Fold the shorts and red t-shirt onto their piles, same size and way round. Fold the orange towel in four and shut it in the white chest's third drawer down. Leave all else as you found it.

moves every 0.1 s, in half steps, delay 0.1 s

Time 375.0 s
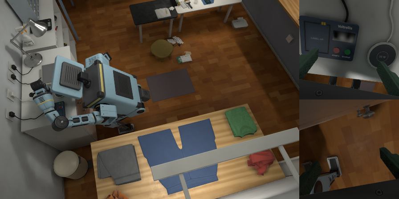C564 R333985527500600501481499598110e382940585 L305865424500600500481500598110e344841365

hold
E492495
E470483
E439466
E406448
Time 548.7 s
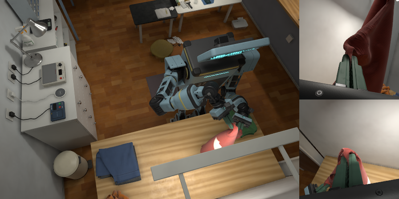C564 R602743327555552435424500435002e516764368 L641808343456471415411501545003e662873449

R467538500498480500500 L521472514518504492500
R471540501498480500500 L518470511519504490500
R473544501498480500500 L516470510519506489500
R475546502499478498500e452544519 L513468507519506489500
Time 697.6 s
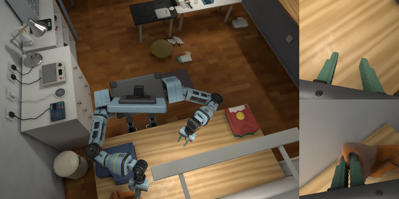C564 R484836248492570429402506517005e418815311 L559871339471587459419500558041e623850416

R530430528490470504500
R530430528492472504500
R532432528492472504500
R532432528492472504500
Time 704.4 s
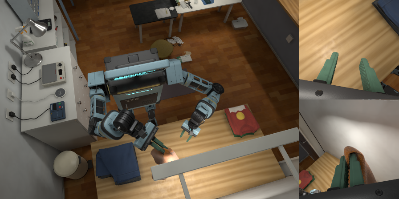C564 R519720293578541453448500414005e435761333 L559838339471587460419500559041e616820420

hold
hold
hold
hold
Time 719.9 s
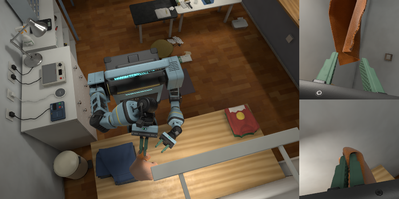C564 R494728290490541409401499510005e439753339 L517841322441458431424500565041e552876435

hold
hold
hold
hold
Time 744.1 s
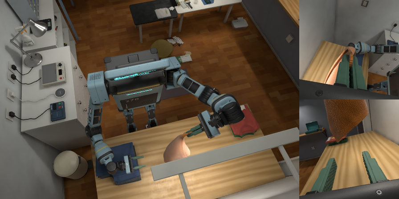C564 R493858305598504521521500402049e399858359 L545728315420553472467500594003e585759379

hold
hold
hold
hold
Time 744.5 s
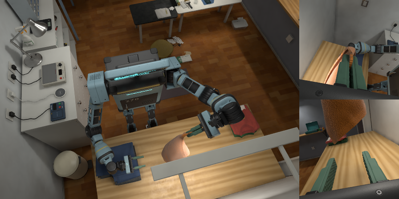C564 R493858305598504521521500402049e399858359 L545728315420553472467500594003e585759379

hold
hold
hold
hold
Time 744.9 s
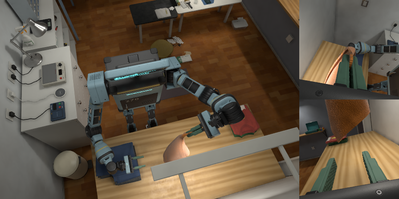C564 R493858305598504521521500402049e399858359 L545728315420553472467500594003e585759379

hold
hold
hold
hold
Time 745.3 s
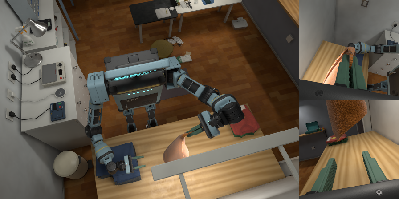C564 R493857305598504521521500402049e399858359 L545728315420553472467500594003e585759379

hold
hold
hold
hold
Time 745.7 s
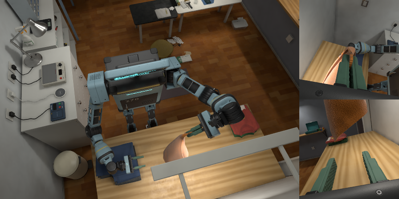C564 R493858305598504521521500402049e399858359 L545728315420553472467500594003e585759379

hold
hold
hold
hold
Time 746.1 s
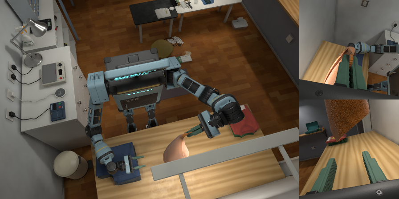C564 R493858305598504521521500402049e399858359 L545728315420553472467500594003e585759379

hold
hold
hold
hold
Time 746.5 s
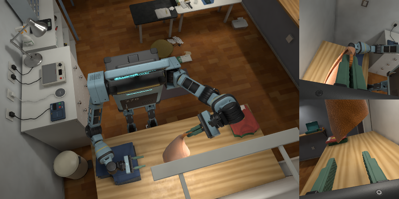C564 R493858305598504521521500402049e399858359 L545728315420553472467500594003e585759379

hold
hold
hold
hold
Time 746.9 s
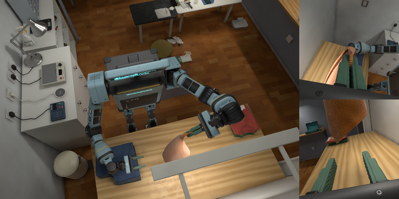C564 R493858305598504521521500402049e399858359 L545728315420553472467500594003e585759379

hold
hold
hold
hold
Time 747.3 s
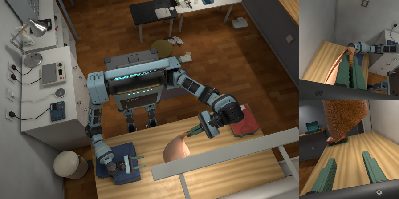C564 R493858305598504521521500402049e399858359 L545728315420553472467500594003e585759379

hold
hold
hold
hold
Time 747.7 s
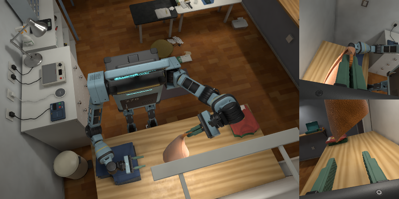C564 R493858305598504521521500402049e399858359 L545728315420553472467500594003e585759379

hold
hold
hold
hold
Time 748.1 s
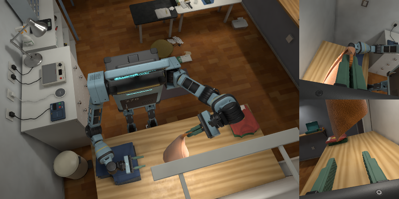C564 R493858305598504521521500402049e399858359 L545728315420553472467500594003e585759379

hold
hold
hold
hold
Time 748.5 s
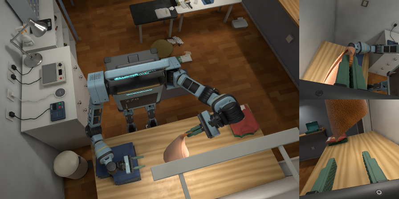C564 R493858305598504521521500402049e399858359 L545728315420553472467500594003e585759379

hold
hold
hold
hold
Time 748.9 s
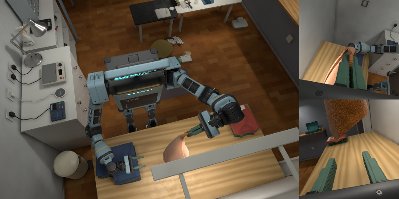C564 R493858305598504521521500402049e399858359 L545728315420553472467500594003e585759379

hold
hold
hold
hold
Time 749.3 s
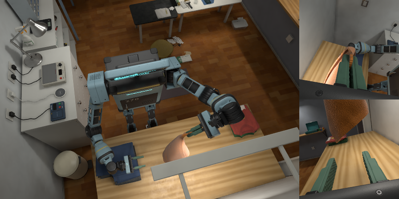C564 R493858305598504521521500402049e399858359 L545728315420553472467500594003e585759379

hold
hold
hold
hold
hold
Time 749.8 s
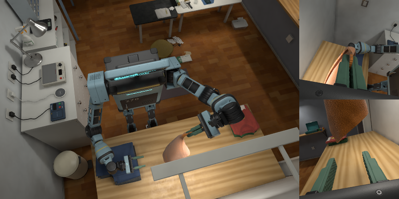C564 R493858305598504521521500402049e399858359 L545728315420553472467500594003e585759379

hold
hold
hold
hold
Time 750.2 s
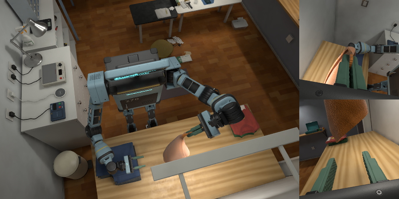C564 R493858305598504521521500402049e399858359 L545728315420553472467500594003e585759379

hold
hold
hold
hold
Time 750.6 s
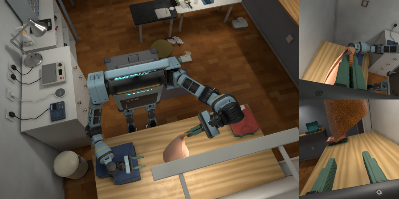C564 R493857305598504521521500402049e399858359 L545728315420553472467500594003e585759379

hold
hold
hold
hold
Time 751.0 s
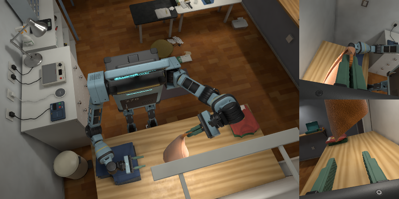C564 R493858305598504521521500402049e399858359 L545728315420553472467500594003e585759379

hold
hold
hold
hold
hold
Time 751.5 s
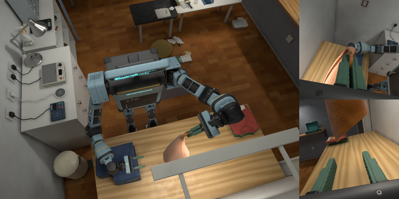C564 R493858305598504521521500402049e399858359 L545728315420553472467500594003e585759379

hold
hold
hold
hold
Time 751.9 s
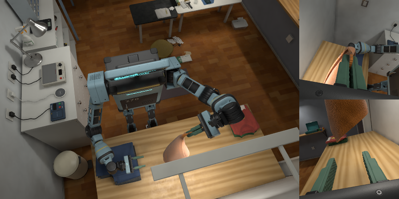C564 R493858305598504521521500402049e399858359 L545728315420553472467500594003e585759379

hold
hold
hold
hold
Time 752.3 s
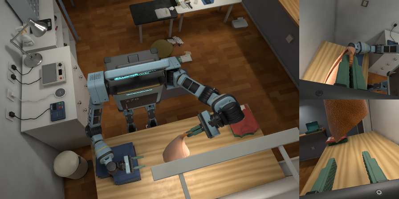C564 R493858305598504521521500402049e399858359 L545728315420553472467500594003e585759379

hold
hold
hold
hold
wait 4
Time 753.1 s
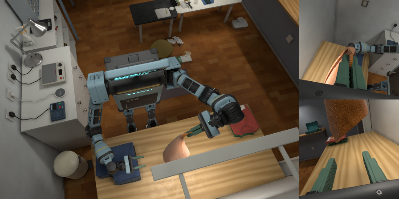C564 R493858305598504521521500402049e399858359 L545728315420553472467500594003e585759379

hold
hold
hold
hold
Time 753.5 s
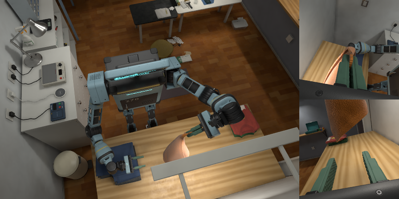C564 R493858305598504521521500402049e399858359 L545728315420553472467500594003e585759379

hold
hold
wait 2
L500500500500496500500
L500502498500490500500
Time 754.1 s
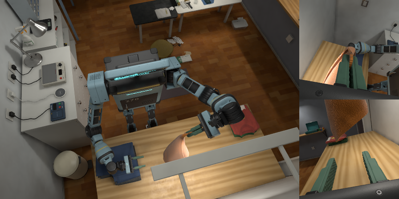C564 R493858305598504521521500402049e399858359 L545728315420553472467500594003e585759379

R500500500500500498500 L503502497500488502500
L503502497500488502500
R500498500500502500500 L503500497500486502500e519504513
L501502496500484500500
